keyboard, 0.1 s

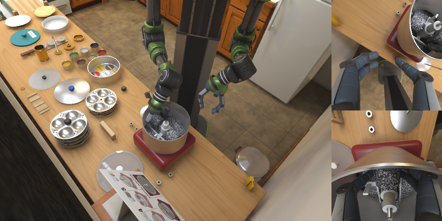R 7 898 630, 1 100 0, 72 0 69, 51, tips 0 -34 145, 12 34 146, -12 34 146. L 234 806 644, -17 94 -30, -94 -6 35, 36, tips 0 27 146, 12 -26 146, -12 -26 147. Base. Camera 1064, 4 79 61, 100 -5 0

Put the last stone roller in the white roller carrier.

R> x15
